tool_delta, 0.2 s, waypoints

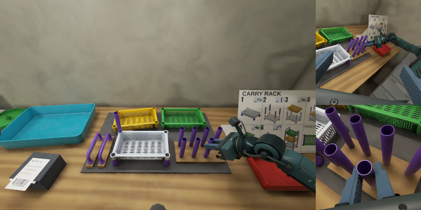R 215 459 352, -47 67 57, 77 -1 64, 20. L -273 170 120, 83 25 49, 55 -22 -81, 110. Base. Head 0 36. Camera 1352, 0 59 81, 100 0 0

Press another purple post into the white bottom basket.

R500500500500500500489 L500500500 B500500500 E504500
